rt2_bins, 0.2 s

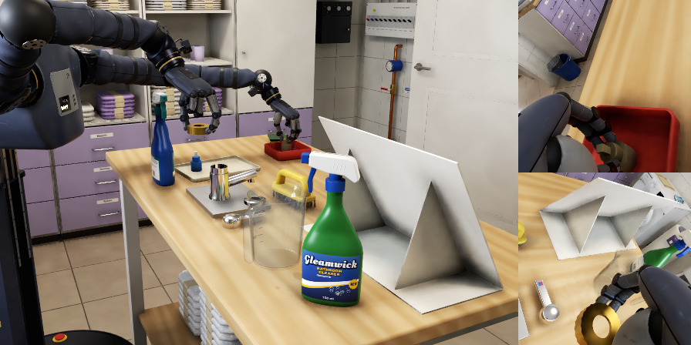R 518 -202 1122, 0 0 -100, 93 -37 0, 47, tips 15 14 124, 24 76 126, 6 76 125, -10 43 56, -22 42 51. L 700 444 942, 0 0 -100, -92 39 0, 16, tips 15 -31 124, 23 -62 125, 5 -62 125, -10 -42 56, -22 -41 51. Base. Camera 743 -1386 1382, -7 95 -30, 100 8 0

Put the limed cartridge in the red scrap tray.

0 128 128 128 128 128 128 170 128 128 128 128 128 128 128 128 128 128 128 128 128 128 128 128 128 123 128 128 128 253 128 128 128 128 128 128 128 128 128 128 128 128 128 128 128 128 128 128
